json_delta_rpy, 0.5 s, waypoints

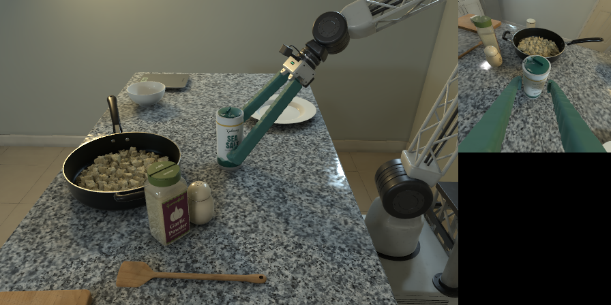R 612 58 65, 65 21 -73, 31 -95 1, 98. Camera 577 1019 608, 4 -86 -51, -100 -4 0

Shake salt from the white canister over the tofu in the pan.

{"arm": {"position": {"x": 0.1, "y": 0.0, "z": 0.2}, "rotation": {"roll": 0.5, "pitch": 0.0, "yaw": 0.0}, "grip": 0.32}}
